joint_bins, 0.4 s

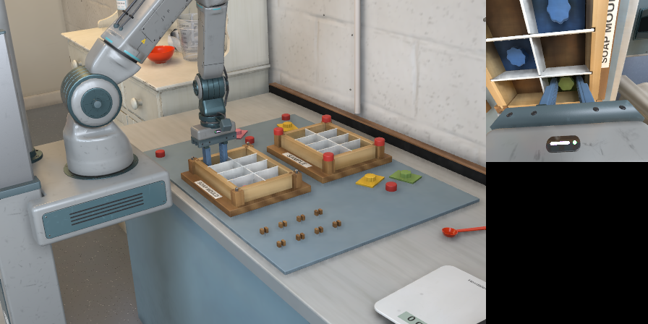R joints 8 41 26 134 -67 18 -11, 395 93 43, 0 0 -100, -100 1 0, 34. Torso joints 548. Base. Camera -344 -1343 742, 46 80 -39, 85 -52 -5

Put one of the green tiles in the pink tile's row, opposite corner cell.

135 124 135 129 135 132 120 95 128 128 128 128
